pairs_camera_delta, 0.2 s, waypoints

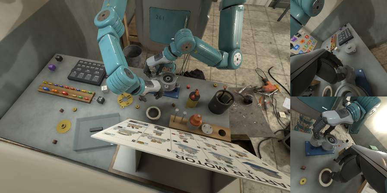R 24 4 624, 4 52 85, 92 -36 18, 35, tips 15 22 124, 21 72 125, 4 72 125. L 43 -117 708, 0 50 87, 100 -7 5, 18, tips 15 -30 124, 24 -63 125, 6 -62 125. Base. Camera 668, -4 -52 -85

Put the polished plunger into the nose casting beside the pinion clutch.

R: position x=+0 y=+0 z=+0 grip=+1 thumb thumb_x=+0 thumb_y=+0 thumb_z=+0 index index_x=+0 index_y=+0 index_z=+0 middle middle_x=+0 middle_y=+0 middle_z=+0 | L: position x=+0 y=+2 z=+3 grip=-15 thumb thumb_x=+2 thumb_y=-16 thumb_z=-5 index index_x=-1 index_y=+9 index_z=-3 middle middle_x=+0 middle_y=+7 middle_z=-3 | base forward=+0 left=+0 turn_left=+0.0
